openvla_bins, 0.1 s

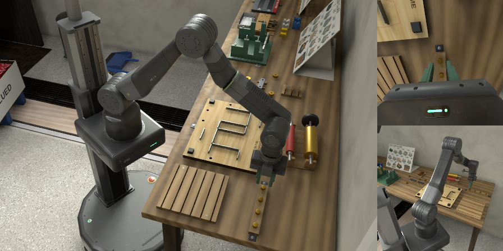R 257 189 1264, 0 73 68, 95 21 -22, 32. Base. Camera 1039, 0 -73 -68

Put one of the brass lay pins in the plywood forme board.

128 131 131 128 128 128 74 128 128 128
